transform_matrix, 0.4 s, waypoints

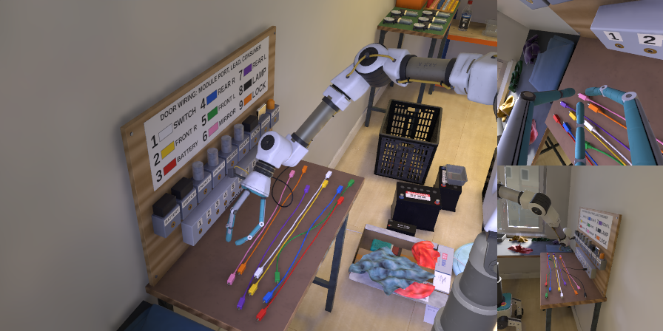R 647 9 107, 19 68 -71, -19 -68 -71, 23, tips 0 -17 199, 15 9 199, -15 9 199. Base. Camera 268 869 1025, 29 -76 -58, -93 -36 0
matrix: 0.963 -0.189 0.191 0.647 -0.268 -0.682 0.680 0.009 0.002 -0.707 -0.708 0.107; gripper: 0.023; thumb: 0.000 -0.017 0.199; index: 0.015 0.009 0.199; middle: -0.015 0.009 0.199
base: 0.000 0.000 0.000

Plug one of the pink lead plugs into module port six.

matrix: 1.000 -0.007 0.006 0.649 -0.009 -0.717 0.697 0.061 -0.001 -0.697 -0.717 0.076; gripper: 0.022; thumb: 0.000 -0.016 0.199; index: 0.016 0.009 0.199
base: 0.000 0.001 0.000
